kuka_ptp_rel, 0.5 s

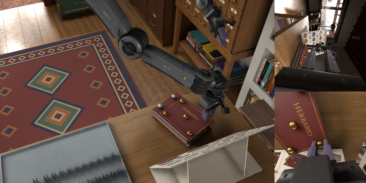R joints 36 -2 -23 41 -40 -71 -103, 557 -94 95, 0 0 -100, 33 94 0, 21. L joints 12 62 -73 89 33 33 -42, 430 260 225, 68 -73 -8, -2 -13 99, 29. Torso joints 685. Base. Camera 801 -876 1081, -43 53 -73, 79 62 -2

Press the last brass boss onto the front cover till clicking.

R: PTP_REL {A1 1.25, A2 -0.43, A3 -1.76, A4 -4.18, A5 2.69, A6 3.16, A7 -1.75}
R: GRIP(0.0)
